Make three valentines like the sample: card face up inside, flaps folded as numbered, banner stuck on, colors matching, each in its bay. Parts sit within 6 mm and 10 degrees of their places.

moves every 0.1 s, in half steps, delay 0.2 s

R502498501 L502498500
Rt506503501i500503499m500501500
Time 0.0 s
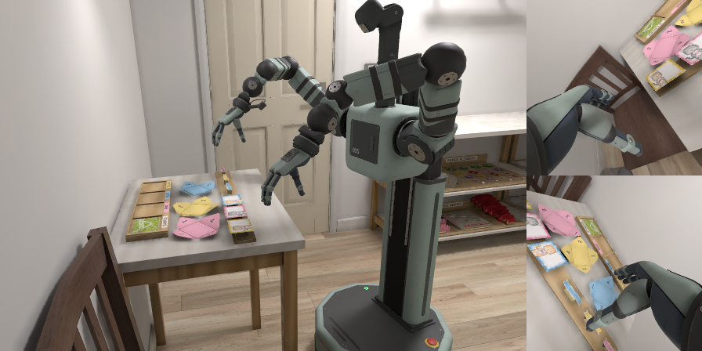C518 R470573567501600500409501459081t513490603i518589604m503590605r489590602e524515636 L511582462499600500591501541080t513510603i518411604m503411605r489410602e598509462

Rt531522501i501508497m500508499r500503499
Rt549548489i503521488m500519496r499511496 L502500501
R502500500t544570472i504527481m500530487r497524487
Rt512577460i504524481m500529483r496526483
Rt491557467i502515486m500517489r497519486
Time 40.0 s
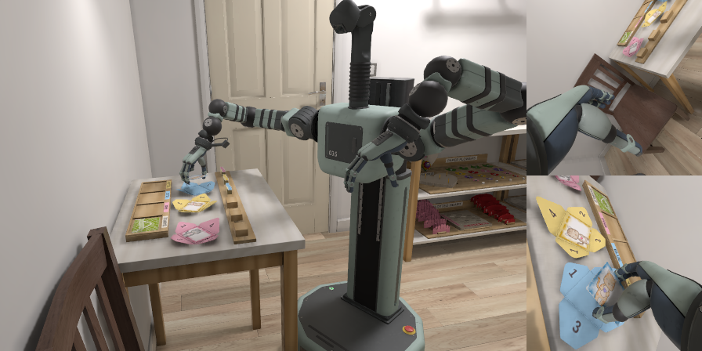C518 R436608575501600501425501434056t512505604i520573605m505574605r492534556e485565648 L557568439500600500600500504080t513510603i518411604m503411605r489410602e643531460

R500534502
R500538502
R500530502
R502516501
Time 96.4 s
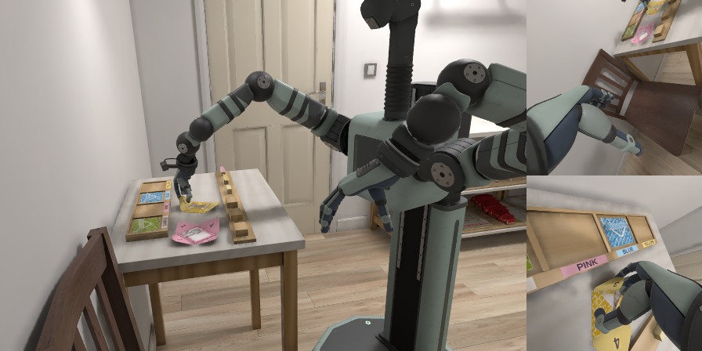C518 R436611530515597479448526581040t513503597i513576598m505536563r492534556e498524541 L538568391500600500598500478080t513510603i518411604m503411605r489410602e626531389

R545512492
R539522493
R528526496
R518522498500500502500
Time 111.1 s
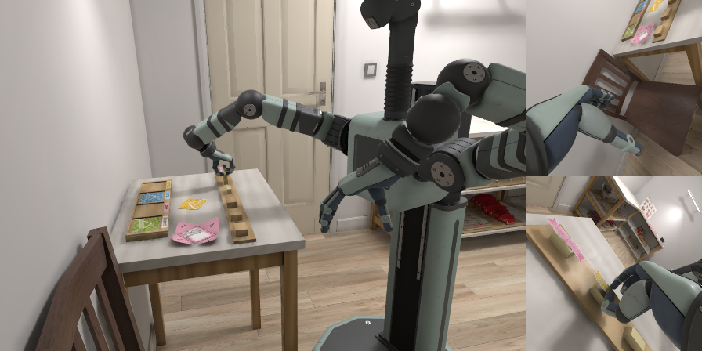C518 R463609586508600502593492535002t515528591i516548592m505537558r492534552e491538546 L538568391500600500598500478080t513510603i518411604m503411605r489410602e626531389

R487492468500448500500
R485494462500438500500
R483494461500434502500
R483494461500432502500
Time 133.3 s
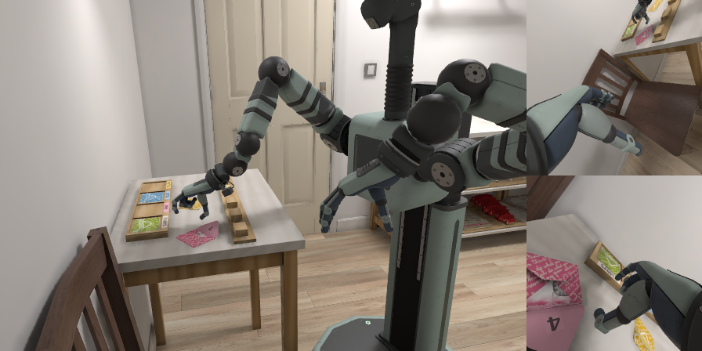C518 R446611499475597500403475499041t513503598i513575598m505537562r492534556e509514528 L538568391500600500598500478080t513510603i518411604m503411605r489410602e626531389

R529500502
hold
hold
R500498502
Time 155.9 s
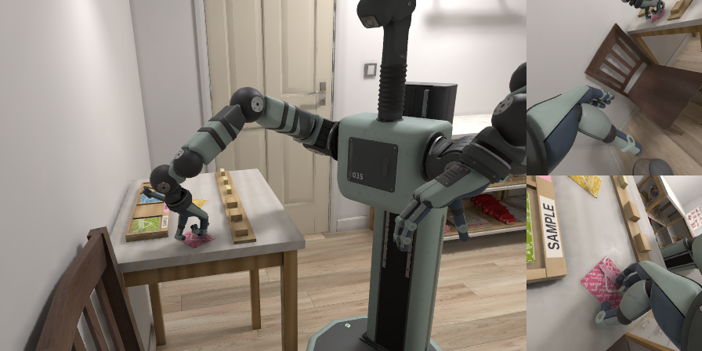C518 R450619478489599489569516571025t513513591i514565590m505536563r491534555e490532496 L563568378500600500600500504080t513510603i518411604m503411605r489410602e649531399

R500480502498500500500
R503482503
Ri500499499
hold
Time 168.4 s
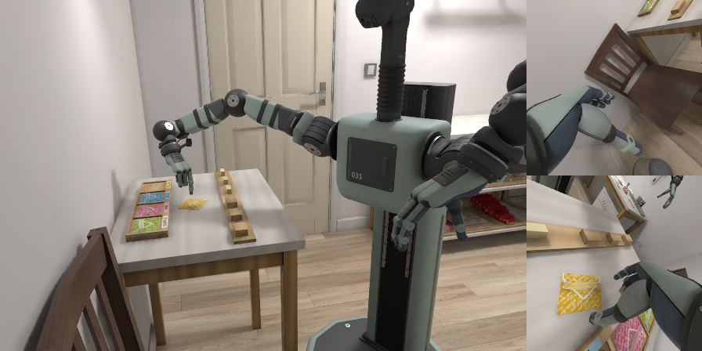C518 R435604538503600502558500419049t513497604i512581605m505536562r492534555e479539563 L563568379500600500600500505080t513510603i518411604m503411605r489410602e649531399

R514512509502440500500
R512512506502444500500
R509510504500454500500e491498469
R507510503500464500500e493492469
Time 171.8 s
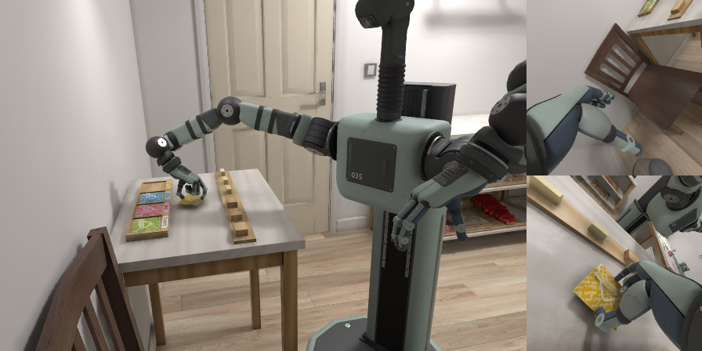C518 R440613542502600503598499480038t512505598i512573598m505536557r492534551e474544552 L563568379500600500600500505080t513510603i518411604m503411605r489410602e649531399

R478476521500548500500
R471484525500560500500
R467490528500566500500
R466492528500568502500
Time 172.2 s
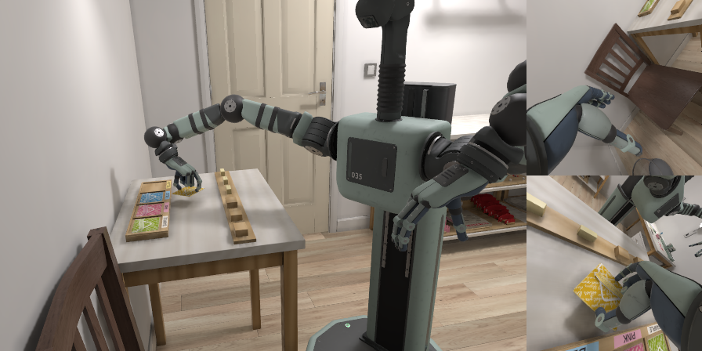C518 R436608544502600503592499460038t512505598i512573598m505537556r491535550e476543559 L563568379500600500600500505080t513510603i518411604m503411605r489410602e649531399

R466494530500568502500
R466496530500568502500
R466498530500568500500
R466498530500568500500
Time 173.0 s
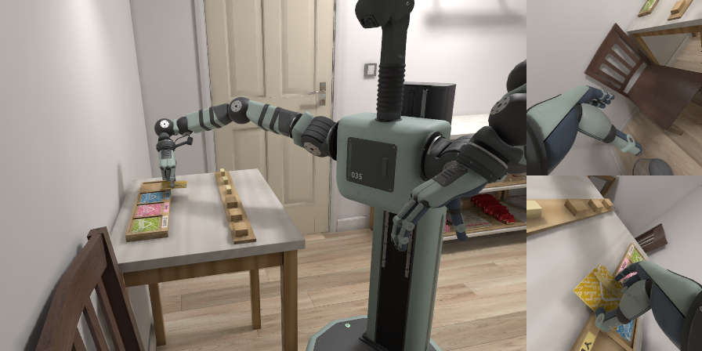C518 R420606557504600501512500401038t512505598i512573598m505537556r491535550e481546572 L563568379500600500600500505080t513510603i518411604m503411605r489410602e649531399

R466498528500568500500
R466498530500568502500
R466498530500568502500
R466498530500568502500
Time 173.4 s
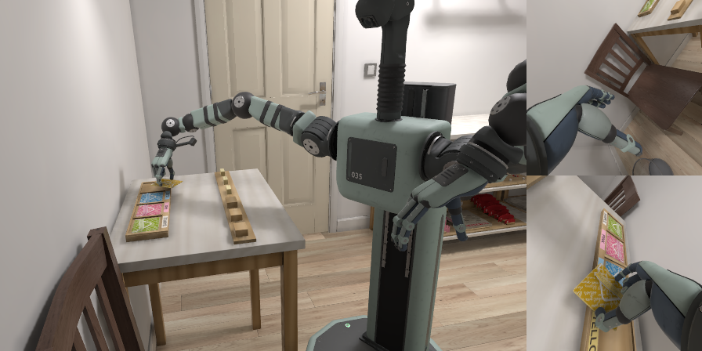C518 R412607563504600499463501407038t512505598i512573598m505537556r491535550e484542575 L563568379500600500600500505080t513510603i518411604m503411605r489410602e649531399

R466500528500568500500
R467500528500566500500
R469502528500564500500
R472502523500558502500
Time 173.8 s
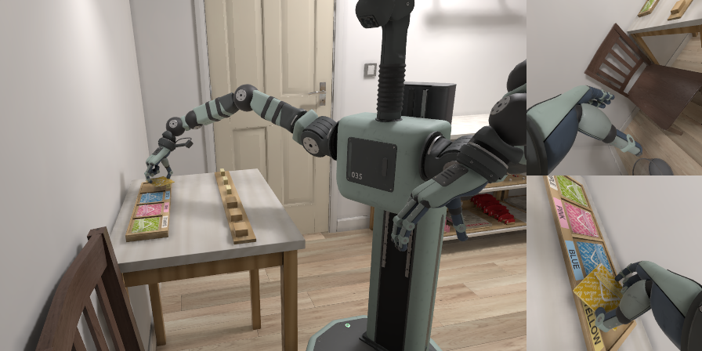C518 R405607569503600498423501436038t512505598i512573598m505537556r491535550e486536574 L563568379500600500600500505080t513510603i518411604m503411605r489410602e649531399

R477504518500548502500
R483508514500534500500
R489510513500522500500
R494506508500512500500
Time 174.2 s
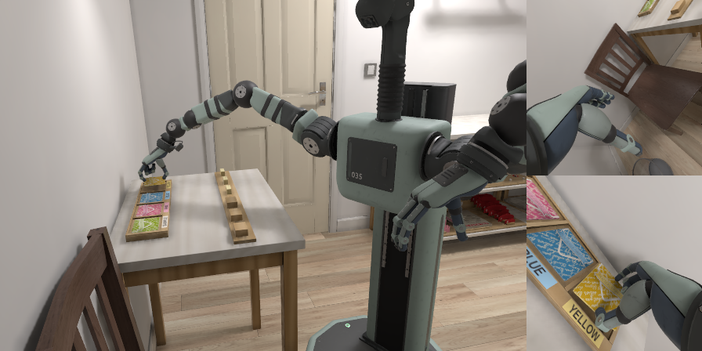C518 R399608574502600497405501470038t512505598i512573598m505537556r491535550e486533571 L563568379500600500600500505080t513510603i518411604m503411605r489410602e649531399

hold
hold
hold
hold
hold
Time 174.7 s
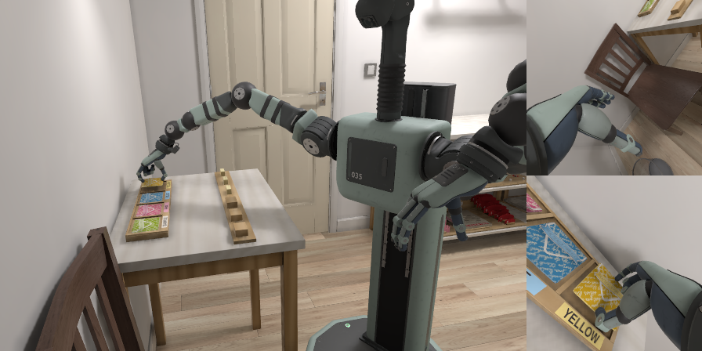C518 R397610575502600497403501478038t512505598i512573598m505537556r491535550e485534570 L563568379500600500600500505080t513510603i518411604m503411605r489410602e649531399

R503498497
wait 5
R502496500
hold
hold
hold
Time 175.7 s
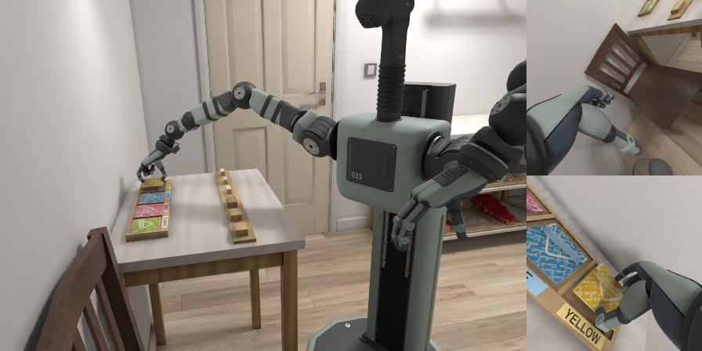C518 R397610575502600497403501477038t512505598i512573598m505537556r491535550e485534570 L563568379500600500600500505080t513510603i518411604m503411605r489410602e649531399

R503510503
R501522506
R501524506
R503518503
hold
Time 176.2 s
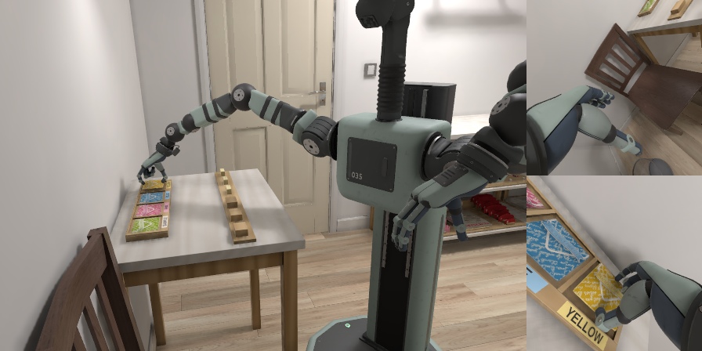C518 R397612575502600497403501477038t512505598i512573598m505537556r491535550e485535570 L563568379500600500600500505080t513510603i518411604m503411605r489410602e649531399

hold
hold
Rt500501500i500498500
R502496500t500499500i500499500
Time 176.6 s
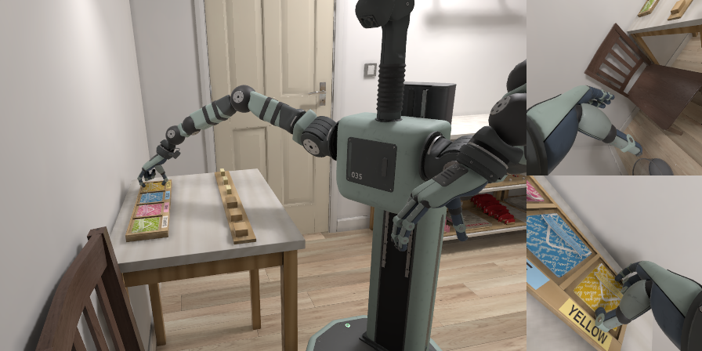C518 R397614575502600497403501477038t512505598i512573598m505537556r491535550e484537571 L563568379500600500600500505080t513510603i518411604m503411605r489410602e649531399

R502494500t500499501i500501501
R502494500t500499502i500502502
R502492500i500502502
R502488500t500498502i500503503m500500502r500500502
R502478501t500497502i500503503m500499504r500499504
R504470501i500503502m500500505r500499504
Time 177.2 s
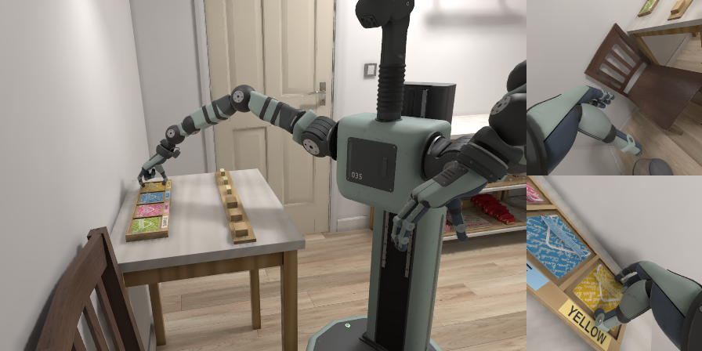C518 R397613575502600497403501477040t512503600i512575600m505537556r491535550e484536570 L563568379500600500600500505080t513510603i518411604m503411605r489410602e649531399

R504462501m500500504r500499504
R504460499t500499500m500500503
R502472500
R502488500
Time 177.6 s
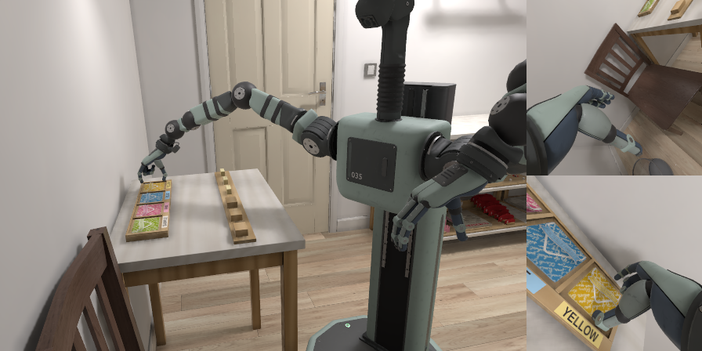C518 R397608575502600497403501477045t512501602i512579603m505537560r492534554e485533570 L563568379500600500600500505080t513510603i518411604m503411605r489410602e649531399

Rm500500501
hold
R504494501t500498502i500502502
R508474506t502495503i501503503
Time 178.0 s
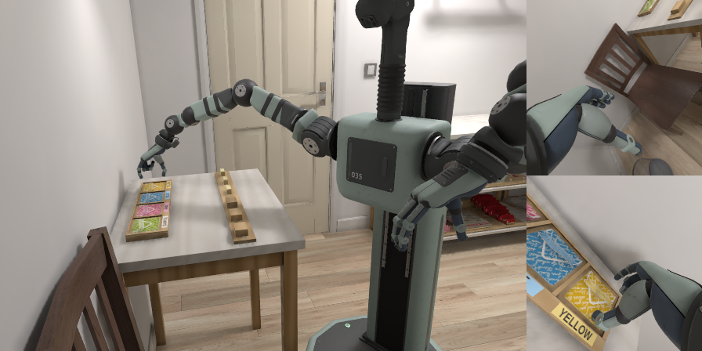C518 R397605575502600497403501477045t512500602i512579603m505537562r492533555e486532570 L563568379500600500600500505080t513510603i518411604m503411605r489410602e649531399

R515450513t501493503i501504503
R533436527t500495501i500504501
R551434542i500503500e538450504
R566442555e539450499
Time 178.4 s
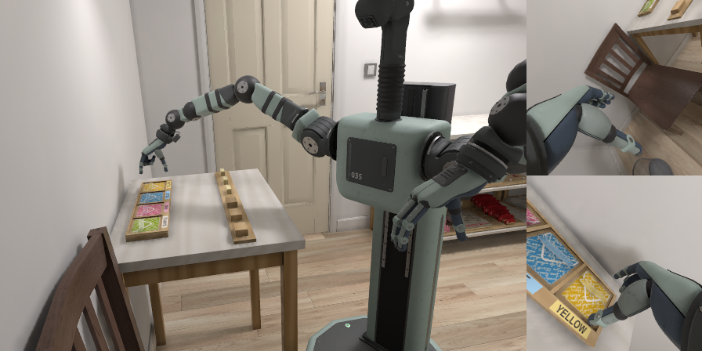C518 R399598577502600497403501477054t513494604i513583605m505537562r492533555e488529570 L562568379500600500600500505080t513510603i518411604m503411605r489410602e649531399

R572452561e537458500
R569462560500500500500e531470501
R562468554e520478497
R549474544e512488497
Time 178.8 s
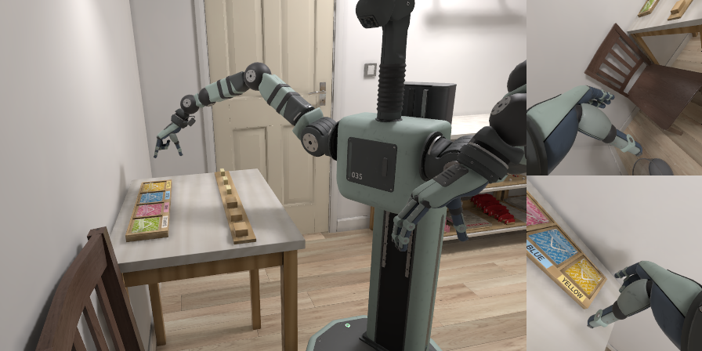C518 R412587589502600497403501478055t512493604i513585605m505537562r492533555e496519571 L563568379500600500600500505080t513510603i518411604m503411605r489410602e649531399

R538480532e506494499
R522490517
hold
hold
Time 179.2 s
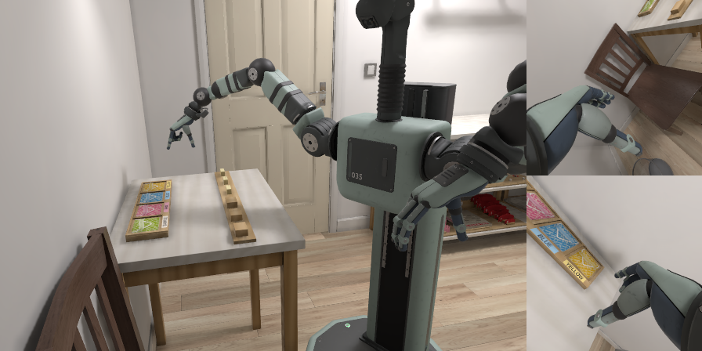C518 R421582597502600497403501478055t512493604i513585605m505537562r492533555e499516571 L563568379500600500600500505080t513510603i518411604m503411605r489410602e648531399

hold
hold
hold
R500498502
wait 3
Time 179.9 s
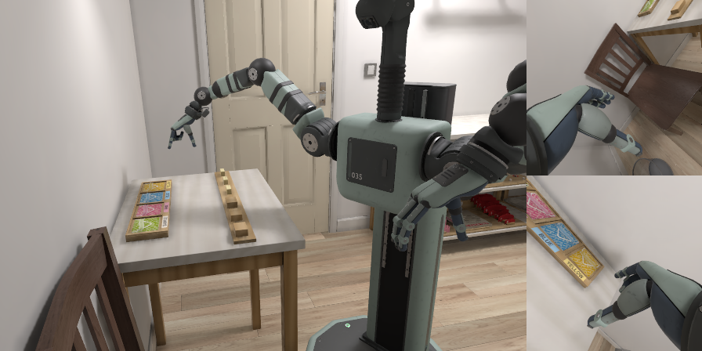C518 R421582597502600497403501478055t512493604i513585605m505537562r492533555e500516571 L563568379500600500600500505080t513510603i518411604m503411605r489410602e648531399

hold
hold
hold
hold
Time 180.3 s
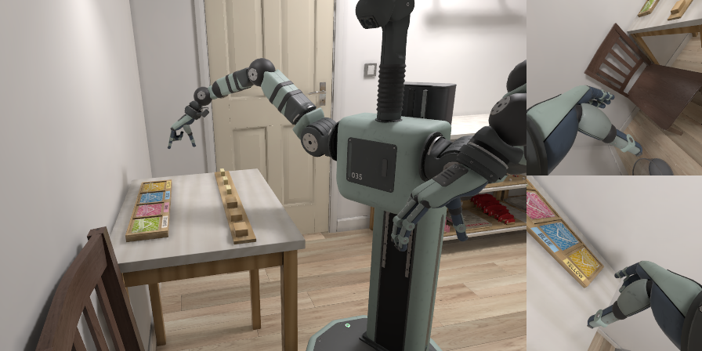C518 R421582597502600497403501478055t512493604i513585605m505537562r492533555e500516571 L563568379500600500600500505080t513510603i518411604m503411605r489410602e648531399

hold
hold
hold
hold
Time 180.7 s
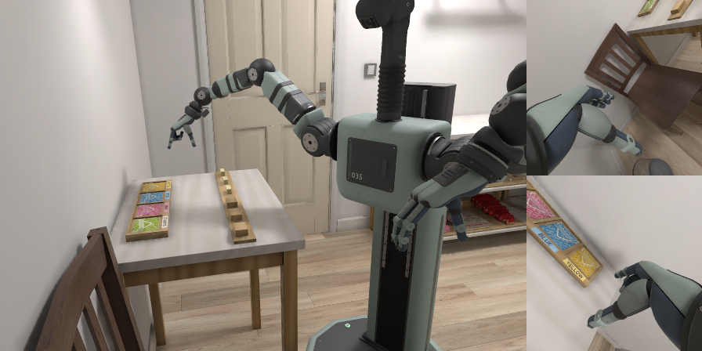C518 R421582597502600497403501478055t512493604i513585605m505537562r492533555e500516571 L563568379500600500600500505080t513510603i518411604m503411605r489410602e648531399

done
